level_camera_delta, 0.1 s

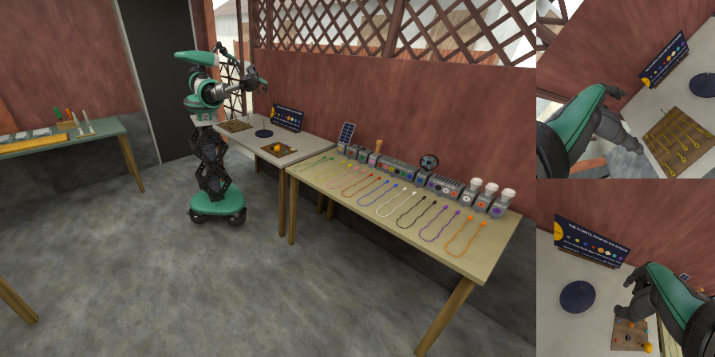R -55 440 2090, -4 99 10, 91 0 41, 26, tips 15 18 125, 15 74 126, 6 44 74, -10 40 67, -21 39 60. L -336 298 2456, 0 100 0, -91 0 -40, 96, tips 15 12 123, 24 -105 124, 6 -106 125, -10 -40 66, -22 -39 60. Base. Camera 1659, -1 53 85, 100 1 0

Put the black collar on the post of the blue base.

R509545467502499502498t500503499i500493499m500500499r500500500l500500500 L500500500500500500500t500500500i499500500m500500500r500500500l501500501 B500500500
